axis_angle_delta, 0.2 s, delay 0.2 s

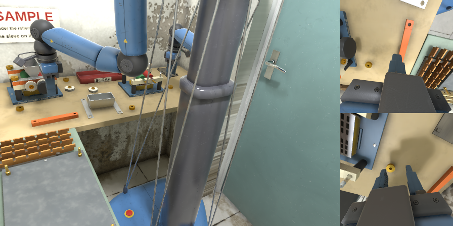R 391 -206 77, 0 0 -100, 56 -83 0, 44. L 275 403 114, -1 0 -100, -100 -3 1, 0. Base. Camera -634 500 572, 70 -50 -51, -52 -85 12

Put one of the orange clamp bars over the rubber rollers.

right position: 0.0 0.0 0.0
left position: -1.7 2.6 -2.5; rotation: -0.07 0.00 1.00 1.5; gripper: 4.0
base: 0.0 0.0 0.0
